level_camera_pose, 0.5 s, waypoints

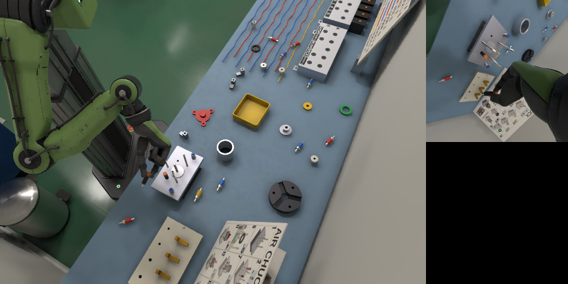R -210 737 314, -17 40 -90, 72 67 16, 0, tips 17 36 124, 17 57 125, 7 45 63, -10 43 56. Base. Camera 933, -5 88 48, 100 5 0
R447684328483540410572567516000t500500500i500500500m500500500r500500500 B500500500

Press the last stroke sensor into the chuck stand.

R450685333480550416582555513000t501517494i503483493
